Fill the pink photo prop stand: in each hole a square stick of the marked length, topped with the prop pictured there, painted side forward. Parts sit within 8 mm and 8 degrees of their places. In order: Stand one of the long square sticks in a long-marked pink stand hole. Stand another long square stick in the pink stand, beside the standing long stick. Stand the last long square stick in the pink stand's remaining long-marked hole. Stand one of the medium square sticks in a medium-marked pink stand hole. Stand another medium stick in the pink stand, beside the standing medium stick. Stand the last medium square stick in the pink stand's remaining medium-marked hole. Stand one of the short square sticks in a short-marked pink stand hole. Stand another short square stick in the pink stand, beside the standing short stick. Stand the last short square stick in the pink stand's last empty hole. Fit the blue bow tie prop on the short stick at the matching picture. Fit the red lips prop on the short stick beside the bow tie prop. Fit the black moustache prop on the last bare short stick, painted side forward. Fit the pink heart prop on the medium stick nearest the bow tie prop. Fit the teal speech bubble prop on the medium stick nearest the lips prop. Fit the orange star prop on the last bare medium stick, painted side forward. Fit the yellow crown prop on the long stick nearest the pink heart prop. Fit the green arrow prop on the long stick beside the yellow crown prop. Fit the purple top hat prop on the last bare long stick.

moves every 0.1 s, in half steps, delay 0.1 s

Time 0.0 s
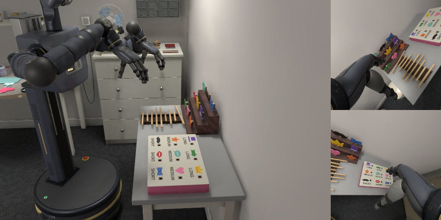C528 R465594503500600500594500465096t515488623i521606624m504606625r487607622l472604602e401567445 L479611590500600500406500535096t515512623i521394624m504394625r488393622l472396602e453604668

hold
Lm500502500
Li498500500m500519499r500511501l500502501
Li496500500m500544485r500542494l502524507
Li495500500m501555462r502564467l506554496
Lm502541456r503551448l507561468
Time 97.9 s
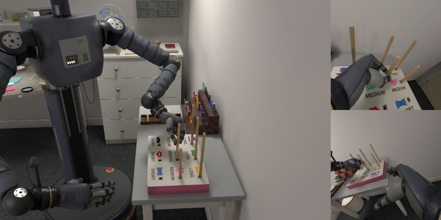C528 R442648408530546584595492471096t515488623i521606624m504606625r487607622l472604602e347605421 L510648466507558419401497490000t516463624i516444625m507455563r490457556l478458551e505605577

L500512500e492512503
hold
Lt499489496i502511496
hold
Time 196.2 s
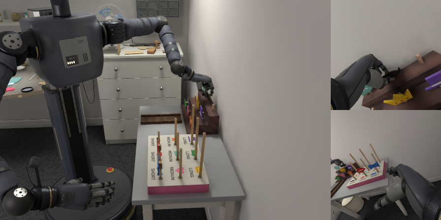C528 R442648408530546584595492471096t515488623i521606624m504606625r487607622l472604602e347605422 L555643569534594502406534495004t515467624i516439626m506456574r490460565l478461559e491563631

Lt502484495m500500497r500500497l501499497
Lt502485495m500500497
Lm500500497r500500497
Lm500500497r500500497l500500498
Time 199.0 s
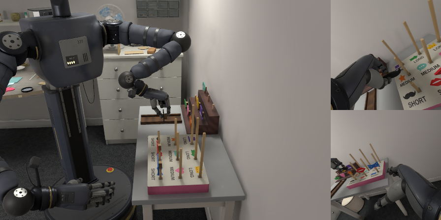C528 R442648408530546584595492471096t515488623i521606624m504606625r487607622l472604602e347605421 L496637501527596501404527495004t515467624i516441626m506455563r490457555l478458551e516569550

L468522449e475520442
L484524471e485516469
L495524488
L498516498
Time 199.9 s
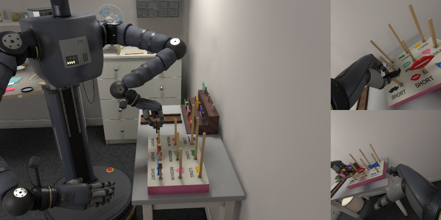C528 R442648408530546584595492471096t515488623i521606624m504606625r487607622l472604602e347605422 L490643491526596500404526496004t515467624i516441626m506455563r490457555l478458551e510573535

L504508502499498506500
L502512502
L500516500
L500516500
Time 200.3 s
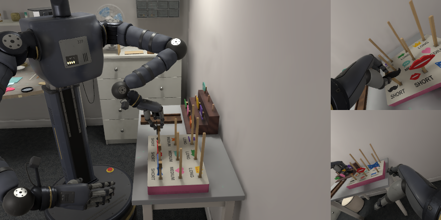C528 R442648408530546584595492471096t515488623i521606624m504606625r487607622l472604602e347605422 L490645491524597500403524494004t515467624i516441626m506455563r490457555l478458551e511574536

L500514500
hold
hold
hold
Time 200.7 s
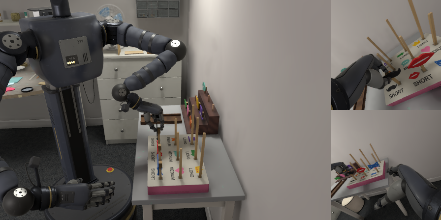C528 R442648408530546584595492471096t515488623i521606624m504606625r487607622l472604602e347605422 L490647491524597500403524495004t515467624i516441626m506455563r490457555l478458551e510575536

hold
hold
L502508502500500504500
L506514501499500508500
L506516501499500510500
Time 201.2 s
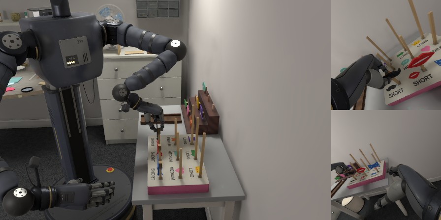C528 R442648408530546584595492471096t515488623i521606624m504606625r487607622l472604602e347605422 L490648491522598500403522495004t515467624i516441626m506455563r490457555l478458551e510575536

L504516502499500508500
L502516500
L500516500
L498512500
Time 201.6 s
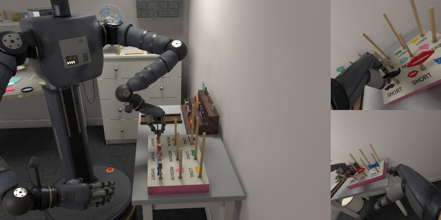C528 R442648408530546584595492471096t515488623i521606624m504606625r487607622l472604602e347605422 L491651491518598499402518494004t515467624i516441626m506455563r490457555l478458551e511576539

hold
hold
L502510502
hold
L500510502
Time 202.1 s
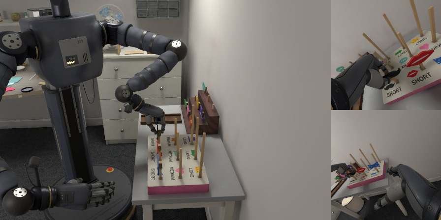C528 R442648409530546584595492471096t515488623i521606624m504606625r487607622l472604602e347605422 L491651491518598499402518494004t515467624i516441626m506455563r490457555l478458551e511576539

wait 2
L500506502
L500500502t502488497i502513496
Lt501496499i501504499
Lt500501500i500499500
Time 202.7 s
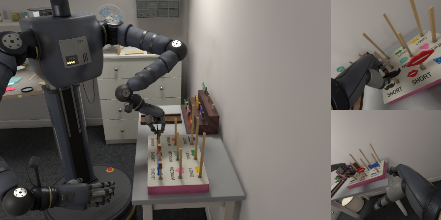C528 R442648408530546584595492471096t515488623i521606624m504606625r487607622l472604602e347605422 L491651491518598499402518494004t515467624i516441626m506455563r490457555l478458551e511576539

Lt500502500i500498500
Lt500503500i499497500
Lt500504500i499496500
Lt500504499i499495499m500502503r500502504l501502503
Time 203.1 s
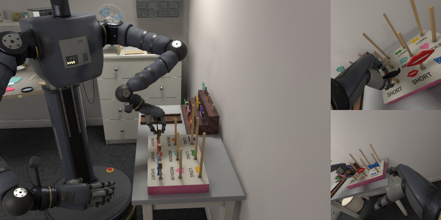C528 R442648408530546584595492471096t515488623i521606624m504606625r487607622l472604602e347605421 L491651491518598499402517494009t515470625i515438626m506455563r490457555l478458551e511576539

Lt500501500m500501504l500501503
Li500499499m500501507r500502507l500501504
Lm500500504r500500504l500501502
L500498500m500502504r500500502l501502504
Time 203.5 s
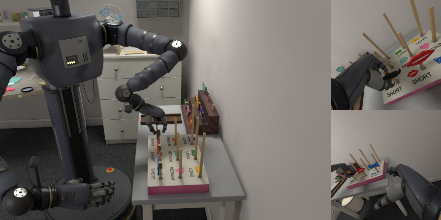C528 R442648408530546584595492471096t515488623i521606624m504606625r487607622l472604602e347605421 L491651491518598499402517494012t515472624i515434625m506456569r490459562l478460555e511576539

L500492500502500496500m500501504r500500502
L498486500501500492500l501501503
L496478498501500486500r500500502e492490477
L498470498502500482500m500499502r500500502l500500502e489484469
